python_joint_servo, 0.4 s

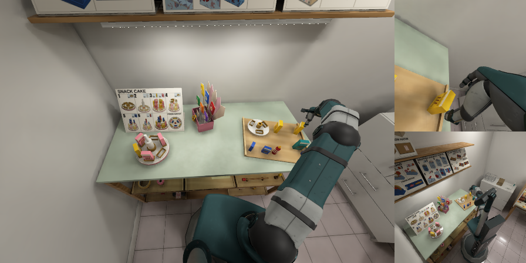R joints 23 61 53 29 -11, 772 -290 129, -2 -11 -99, 97 -25 0, 45, tips 15 6 124, 15 87 125, 7 44 74. Torso joints 671. Base. Head 19 54. Camera 9 197 774, 56 19 -80, 33 -95 0
arm.servo_j([0.398, 1.068, 0.918, 0.498, -0.186])
arm.gripper.move(0.045)
arm.move_thumb(0.015, 0.006, 0.124)
arm.move_index(0.015, 0.087, 0.125)
arm.move_middle(0.007, 0.044, 0.074)
torso.move(0.671)
base.move(0.000, 0.000, 0.000)
head.move(0.331, 0.934)

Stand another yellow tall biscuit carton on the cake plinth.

arm.servo_j([0.396, 1.114, 0.926, 0.443, -0.176])
arm.move_thumb(0.015, 0.005, 0.124)
arm.move_middle(0.007, 0.044, 0.073)
